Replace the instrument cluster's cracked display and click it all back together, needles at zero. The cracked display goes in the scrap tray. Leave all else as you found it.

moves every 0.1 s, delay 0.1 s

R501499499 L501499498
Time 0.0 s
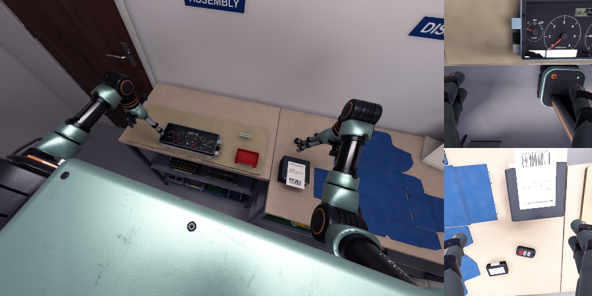C561 R598651329500600500406500534126t500425646i512574647m488574647e572617258 L418652361500600500594500466126t500575645i512426647m488426647e389597287 E519561

hold
L500498499
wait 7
R500497498 L500496498
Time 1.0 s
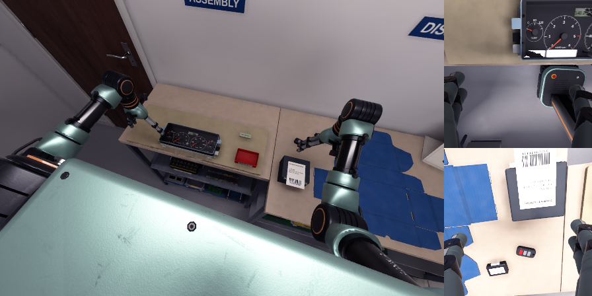C561 R598651329500600500406500534126t500425646i512574647m488574647e572617258 L418652361500600500594500466126t500575645i512426647m488426647e389597287 E519561

R500489498e500491501 L501489498e501492501
R500481498e500482501 L501481498e502484501
R501477499e501477501 L500477498e502480501
R501479498e501478501 L500478498e502481501
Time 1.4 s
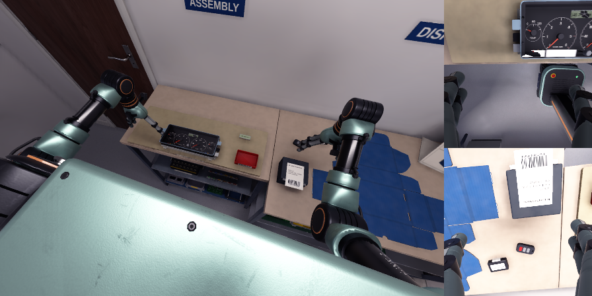C561 R598650329500600500406500534126t500425646i512574647m488574647e573617258 L418651361500600500594500466126t500575645i512426647m488426647e388596287 E519561

R501484498e500481500 L501483498e504485500
hold
hold
L500499499
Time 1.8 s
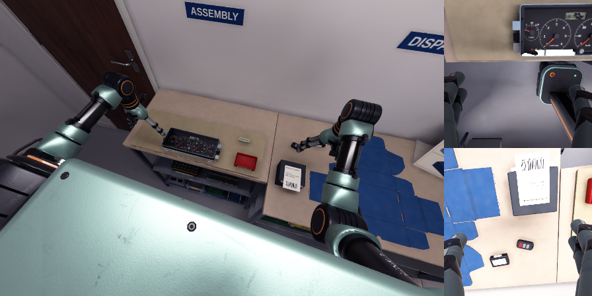C561 R598651329500600500406500534126t500425646i512574647m488574647e572617258 L418653361500600499594500466126t500575645i512426647m488426647e389597287 E519560

hold
hold
hold
B501505502
B503512504
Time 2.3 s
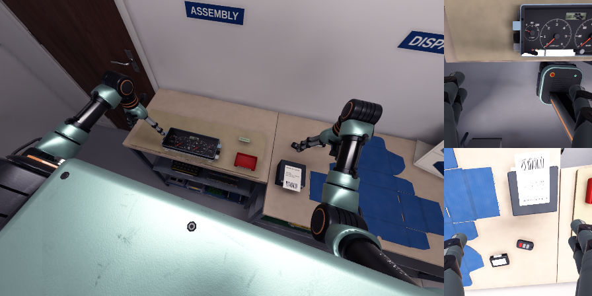C561 R598651329500600500406500534126t500425646i512574647m488574647e572617258 L418652361500600500594500466126t500575645i512426647m488426647e388597288 E519561

B506522507
B508531510
B510539513
R495498502 B511546515
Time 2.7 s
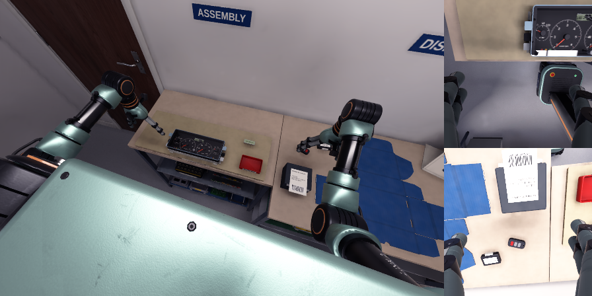C561 R597651330500600500406500534126t500425646i512574647m488574647e569617261 L418652362500600500594500466126t500575645i512426647m488426647e385597289 E519561

B513552517
B513557519
B515562521
B515563521
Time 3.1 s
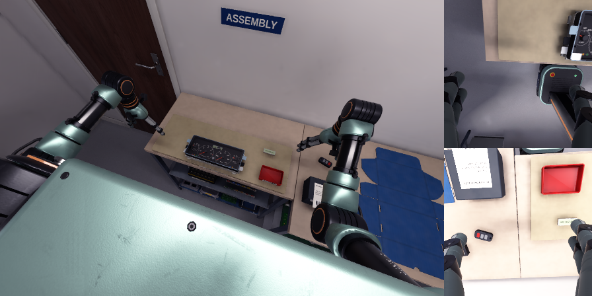C561 R598651329500600500406500534126t500425646i512574647m488574647e569617261 L418652361500600500594500466126t500575645i512426647m488426647e385597289 E519561

B516568523
B516567522
B516568523
B515565522
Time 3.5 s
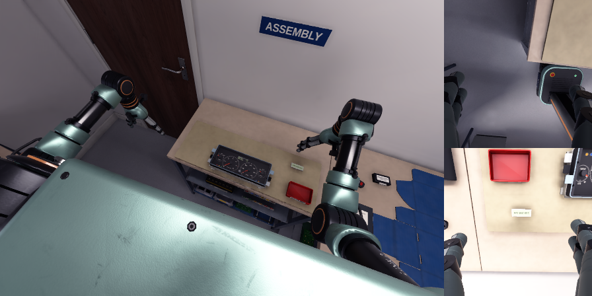C561 R598651329500600500406500534126t500425646i512574647m488574647e569617261 L418652361500600500594500466126t500575645i512426647m488426647e385597288 E519561

B514561521
B514557519
B513553518
B512547516
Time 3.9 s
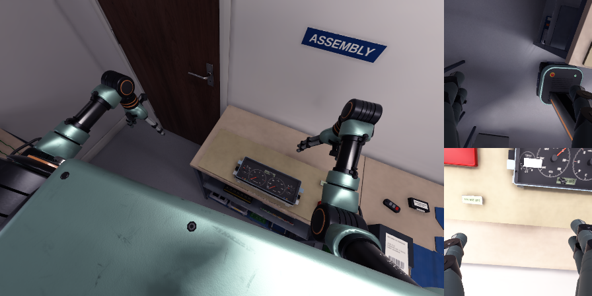C561 R598651329500600500406500534126t500425646i512574647m488574647e571617259 L419652361500600500594500466126t500575645i512426647m488426647e387597288 E519561

B510540514
B508531510
B506523508
B504515505
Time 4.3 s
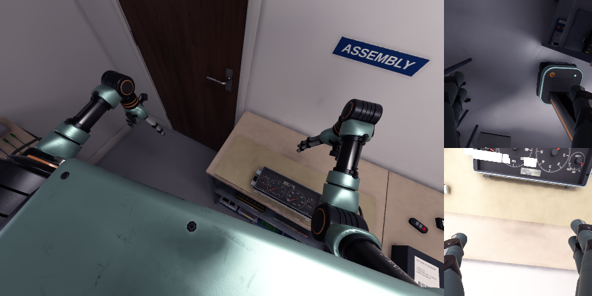C561 R599651329500600499406501534126t500425646i512574647m488574647e573617257 L419653361501600499594499466126t500575645i512426647m488426647e389597286 E519561

hold
hold
hold
hold
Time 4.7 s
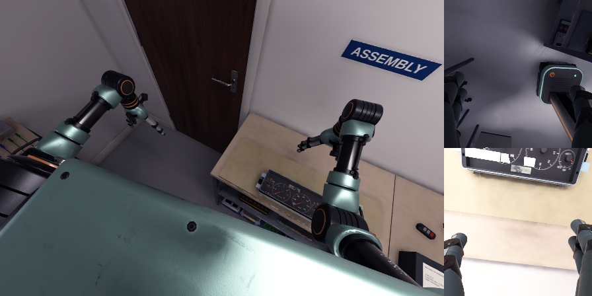C561 R598651329500600500406500534126t500425646i512574647m488574647e573617258 L419652361500600500594500466126t500575645i512426647m488426647e389597287 E519561

hold
hold
hold
hold
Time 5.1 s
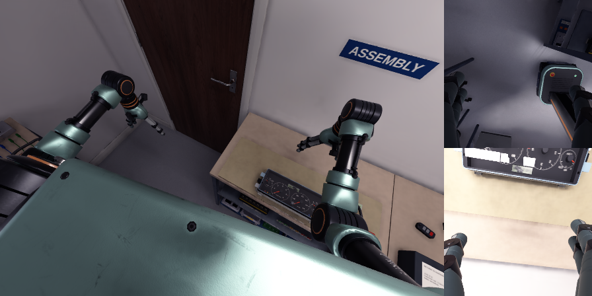C561 R598651329500600500406500534126t500425646i512574647m488574647e573617258 L418652361500600499594500466126t500575645i512426647m488426647e389597287 E519561

hold
hold
R499503492500502500500t500504500i500496500m500496500
R495508485500505500500t500512500i500488500m500488500
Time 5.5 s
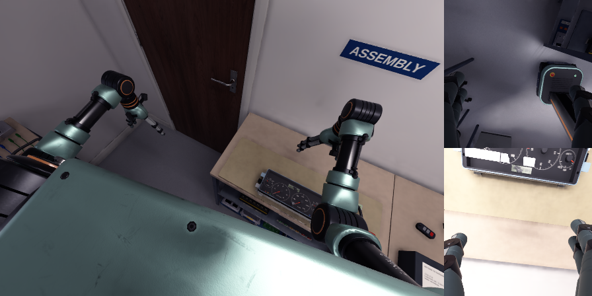C561 R598651329500600500406500534126t500425646i512574647m488574647e572617258 L418652361500600500594500466126t500575645i512426647m488426647e388597287 E519561

R491514474500508500500
R488519465500510500500t500510499i500490499m500490499
R487522459501512500500t500507499i500489499m500489499
R486524456501514500500t500506500i500489500m500489500
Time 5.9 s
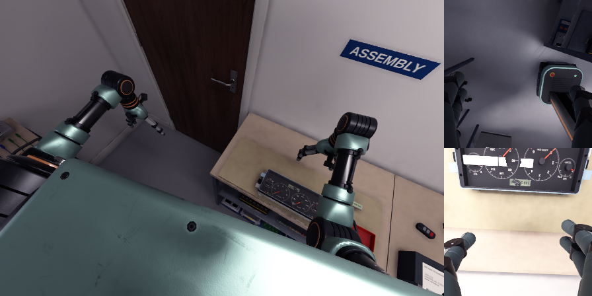C561 R593658317500600500411500546104t500439646i512560647m488560647e567625243 L418652361500600499594500466126t500575645i512426647m488426647e389597287 E519561

R487524457500514501500t500506500i500488500m500488500
R488522462500512501500t500506500i500487497m500487497
R491516472500508500500t500508500i500488493m500488493
R494511481499506500500t500508500i500487486m500487486
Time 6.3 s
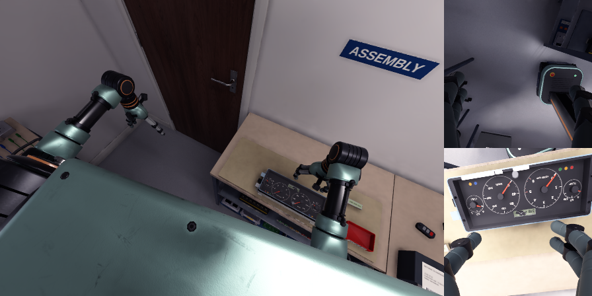C561 R588668301500600501421499562081t500446645i512544645m488544645e561629226 L418652362500600500594500466126t500575645i512426647m488426647e389597288 E519561

R498505491t500509498i500488487m500488487
Rt500509494i500489491m500489491
Rt500509491i500490496m500490496
Rt500511488i500493499m500493499
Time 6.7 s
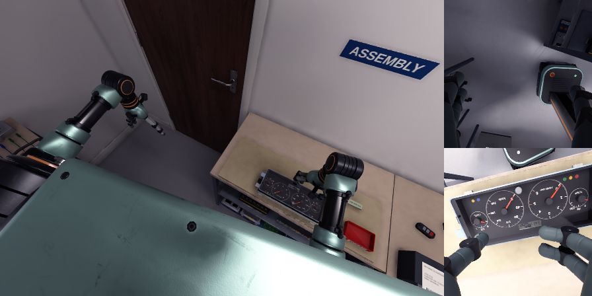C561 R586670297500600500424500565054t500458642i512529631m488529631e561629224 L418652362500600499594500466126t500575645i512426647m488426647e389597288 E519561

R500499498t500512489i500495500m500495500
Rt500510493i500495500m500495500
Rt500507497i500495500m500495500
Rt500505499
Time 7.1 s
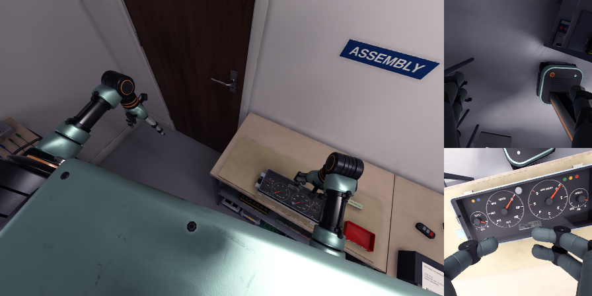C561 R586670297500600500424500565033t500471630i512522631m488522631e561629224 L418652361500600500594500466126t500575645i512426647m488426647e389597288 E519561

Rt500505500i500498500m500498500
E493500
Rt500503500 E471500
Rt500502499 E439499
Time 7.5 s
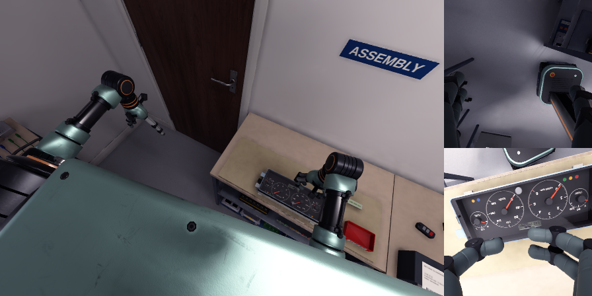C561 R585670299500600500423500564025t500476629i512519630m488519630e561629225 L416652360500600500595500468126t500575645i512426647m488426647e388597286 E519561

Rt500502499i500499499m500499499 E407499
E387498
Rt500502500 E386498
Ri500499500m500499500 E405499
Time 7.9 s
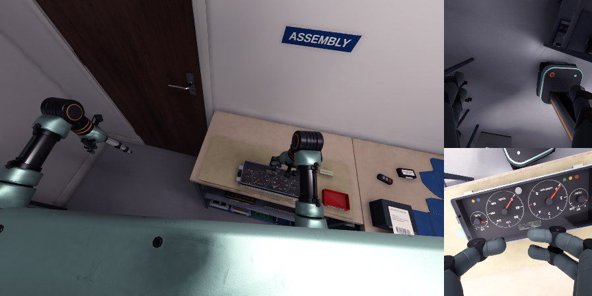C560 R554670326500600500404500529023t500478629i512518630m488518630e559630249 L375652319500600500600500506126t500575645i512426647m488426647e377597239 E496560

E437499
hold
Rt500501500
hold
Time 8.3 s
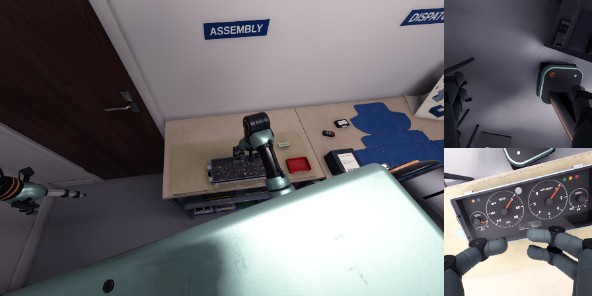C560 R527670337500600500400500502021t500480629i512518630m488518630e553630264 L356652281500600500594500533126t500575645i512426647m488426647e380597205 E480560

hold
hold
hold
R501500498501504500500 L506499502501502499500
R501500496501509500500t500500501i500502501m500502501 L512499504502504497500
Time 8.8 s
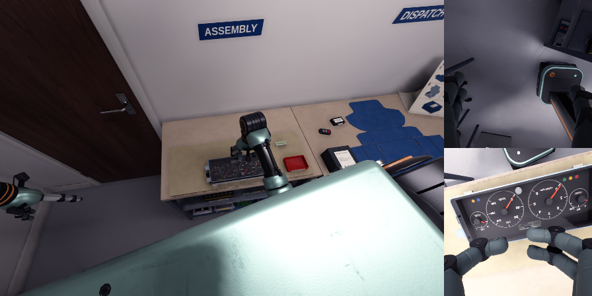C560 R526670337500600500400500504020t500480629i512517630m488517630e553630264 L357652280501600500594499533126t500575645i512426647m488426647e380598204 E480560

R502499494500516500500 L520498508503507495500
R502499492500523500500 L529499512504510494500
R502500490500530500500 L538499518507513492500
R502500488500533500500 L544499521509515490500
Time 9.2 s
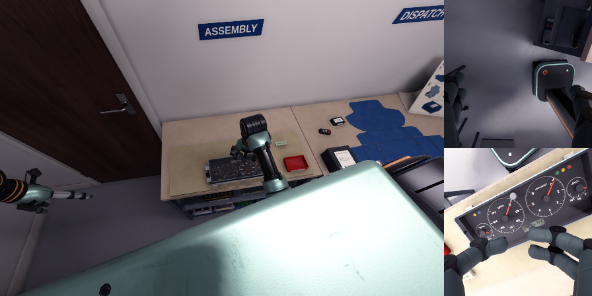C560 R527670334500600500407500536022t500480630i512519631m488519631e552630261 L369652286511599506598488519126t500575645i512426647m488426647e383602206 E480560

R501499488500536500500 L551499523510518489500
R501500487500537500500 L555499525512520488500
R502502487500538500500 L560501528515521488500
R502505487500536500500 L563504530516521488500
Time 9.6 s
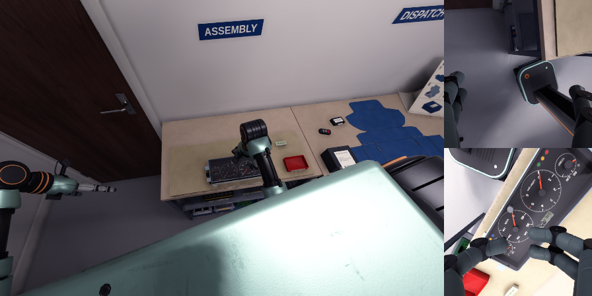C560 R527671329501600500440500580022t500480630i512519631m488519631e551630255 L392653298531593517595471486126t500575645i512426647m488426647e393612211 E480560

R501510489501533500500 L566507531518521488500
R501515490501529500500 L567511532520521489500
R501519492500522501500 L567515531522520490500
R501520494500515501500 L567518531523519490500
